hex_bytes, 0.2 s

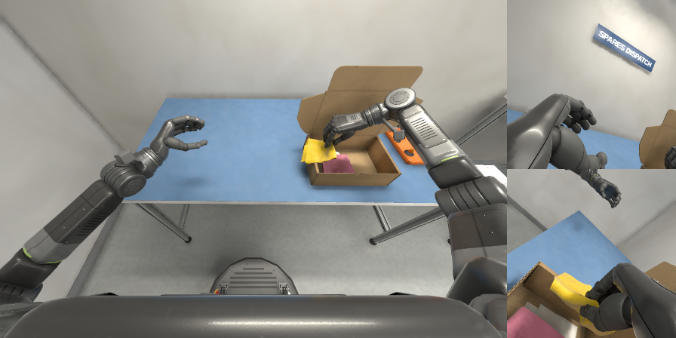R 280 453 448, -22 97 10, -97 -23 2, 0, tips 18 40 125, 22 53 126, 3 45 124, -12 47 122, -28 49 110. L -152 336 377, 90 27 35, 21 44 -87, 43, tips 15 -18 124, 21 -76 125, 4 -76 125, -13 -77 122, -28 -79 110. Base. Head 0 52. Camera 1379, 0 81 59, 100 0 0

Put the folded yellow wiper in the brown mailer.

80B71587C78980580DFFF8008008008008008008008008008008008008008008008038018038008008008B7800800800800800800800800800800800800800800800800800800800800
